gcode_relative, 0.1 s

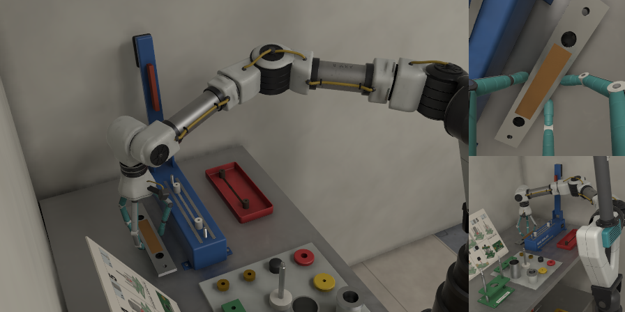R 725 -388 23, 0 0 -100, 100 1 0, 47, tips 0 -37 199, 23 16 198, -20 15 199. Base. Camera 916 564 918, -34 -75 -57, -91 42 -1

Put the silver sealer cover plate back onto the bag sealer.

G91 G1 X-0.1 Y0.1 Z1.2 A0.0 B0.0 C0.0 S32.3
